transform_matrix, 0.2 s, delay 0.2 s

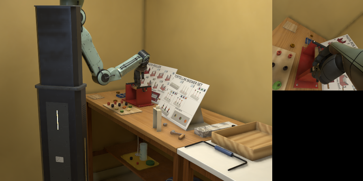R 566 -279 1008, 6 -2 -100, 92 39 5, 11, tips 20 39 148, 32 70 150, 7 70 149, -13 52 68. Base. Camera -1761 -804 1523, 95 22 -23, 23 -97 1
matrix: -0.385 0.921 0.059 0.566 0.922 0.387 -0.018 -0.279 -0.040 0.048 -0.998 1.008; gripper: 0.011; thumb: 0.020 0.039 0.148; index: 0.032 0.070 0.150; middle: 0.007 0.070 0.149; ring: -0.013 0.052 0.068
base: 0.000 0.000 0.000

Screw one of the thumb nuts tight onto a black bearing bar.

matrix: 0.083 0.995 0.046 0.566 0.995 -0.081 -0.050 -0.278 -0.046 0.050 -0.998 1.005; gripper: 0.000; thumb: 0.026 0.075 0.133; index: 0.026 0.045 0.139; middle: 0.007 0.056 0.142
